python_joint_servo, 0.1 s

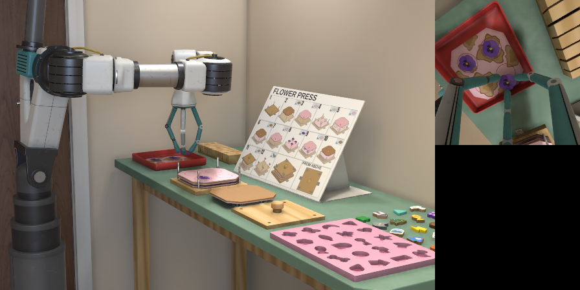R joints 95 16 -87 88 -93 92 -49, 519 74 49, 0 0 -100, 51 -86 0, 34, tips 0 -23 199, 20 11 199, -20 12 200. Torso joints 258. Base. Camera -489 -1997 518, 47 86 -19, 88 -48 0
arm.servo_j([1.651, 0.272, -1.522, 1.528, -1.620, 1.603, -0.852])
arm.gripper.move(0.034)
arm.move_thumb(0.000, -0.023, 0.199)
arm.move_index(0.020, 0.011, 0.199)
arm.move_middle(-0.020, 0.012, 0.200)
torso.move(0.258)
base.move(0.000, 0.000, 0.000)

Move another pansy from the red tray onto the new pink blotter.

arm.servo_j([1.674, 0.415, -1.499, 1.640, -1.589, 1.633, -0.881])
arm.gripper.move(0.031)
arm.move_index(0.019, 0.011, 0.199)
arm.move_middle(-0.019, 0.011, 0.199)
